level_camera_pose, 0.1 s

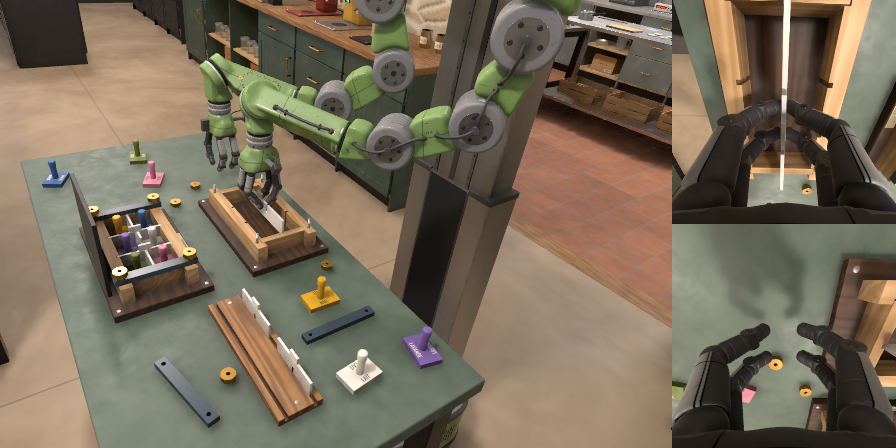R -270 623 1217, 0 100 0, 61 0 -79, 29, tips 19 -22 146, 18 22 146, -18 23 146, -18 -23 147. L -136 612 1008, 0 100 0, -82 0 -57, 0, tips 19 7 146, 18 -8 146, -18 -8 146, -18 7 146. Base. Camera 697, 5 55 83, 100 -9 0
R433656554500600500561500421029t500500500i500500500m500500500r500500500 L466653502500600500418500443000t500500500i500500500m500500500r500500500 B500500500

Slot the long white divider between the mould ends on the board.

Ri500500499m500499500 L466654502500600500418500443000t500479488i500531480m500531481r500470480
